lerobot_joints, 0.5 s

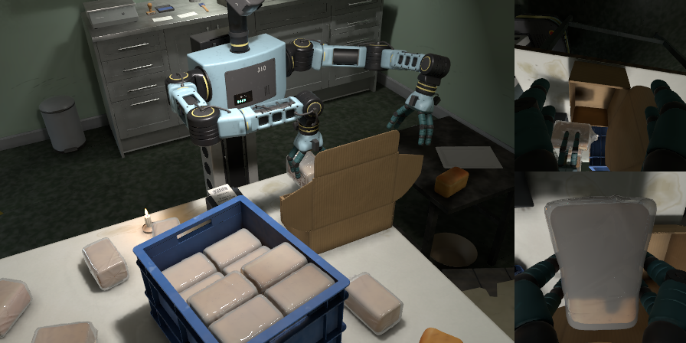R joints 92 16 -89 96 92 -91 -2, 427 8 205, 0 0 -100, 14 99 0, 74, tips 19 -43 131, 19 47 131, -19 47 131, -19 -46 131. L joints 79 60 -63 78 100 -99 -159, 524 337 260, 1 -35 -94, 100 2 0, 112, tips 18 66 131, 19 -66 131, -19 -66 131, -19 66 131. Torso joints 724. Base. Camera 1429 -749 1064, -71 41 -57, 53 85 -6
{"right_j1.pos": 91.7, "right_j2.pos": 16.4, "right_j3.pos": -89.2, "right_j4.pos": 95.9, "right_j5.pos": 91.7, "right_j6.pos": -91.2, "right_j7.pos": -2.3, "right_grip.pos": 66, "right_thumb_x.pos": 18.5, "right_thumb_y.pos": -42.8, "right_thumb_z.pos": 130.9, "right_index_x.pos": 18.6, "right_index_y.pos": 47.0, "right_index_z.pos": 131.3, "right_middle_x.pos": -18.6, "right_middle_y.pos": 46.9, "right_middle_z.pos": 131.3, "right_ring_x.pos": -18.6, "right_ring_y.pos": -45.5, "right_ring_z.pos": 131.1, "left_j1.pos": 78.7, "left_j2.pos": 60.4, "left_j3.pos": -63.3, "left_j4.pos": 78.1, "left_j5.pos": 100.4, "left_j6.pos": -98.7, "left_j7.pos": -159.4, "left_grip.pos": 100, "left_thumb_x.pos": 18.4, "left_thumb_y.pos": 65.7, "left_thumb_z.pos": 131.2, "left_index_x.pos": 18.6, "left_index_y.pos": -65.9, "left_index_z.pos": 131.3, "left_middle_x.pos": -18.6, "left_middle_y.pos": -65.6, "left_middle_z.pos": 131.2, "left_ring_x.pos": -18.6, "left_ring_y.pos": 66.0, "left_ring_z.pos": 131.1, "t1.pos": 724.1, "forward.pos": 0.0, "left.pos": 0.0, "turn_left.pos": 0.0}

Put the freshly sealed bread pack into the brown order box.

{"right_j1.pos": 88.5, "right_j2.pos": 9.7, "right_j3.pos": -86.8, "right_j4.pos": 84.2, "right_j5.pos": 89.2, "right_j6.pos": -83.3, "right_j7.pos": -7.3, "right_grip.pos": 53, "right_thumb_x.pos": 18.6, "right_thumb_y.pos": -38.8, "right_thumb_z.pos": 130.9, "right_index_x.pos": 18.6, "right_index_y.pos": 41.7, "right_index_z.pos": 131.1, "right_middle_x.pos": -18.6, "right_middle_y.pos": 40.8, "right_middle_z.pos": 131.7, "right_ring_x.pos": -18.6, "right_ring_y.pos": -41.3, "right_ring_z.pos": 131.4, "left_j1.pos": 78.7, "left_j2.pos": 60.4, "left_j3.pos": -63.3, "left_j4.pos": 77.9, "left_j5.pos": 100.4, "left_j6.pos": -98.7, "left_j7.pos": -159.6, "left_grip.pos": 100, "left_thumb_x.pos": 18.4, "left_thumb_y.pos": 65.8, "left_thumb_z.pos": 131.2, "left_index_x.pos": 18.6, "left_index_y.pos": -65.9, "left_index_z.pos": 131.3, "left_middle_x.pos": -18.6, "left_middle_y.pos": -65.6, "left_middle_z.pos": 131.6, "left_ring_x.pos": -18.6, "left_ring_y.pos": 66.0, "left_ring_z.pos": 131.1, "t1.pos": 724.1, "forward.pos": 0.1, "left.pos": 0.2, "turn_left.pos": 0.0}
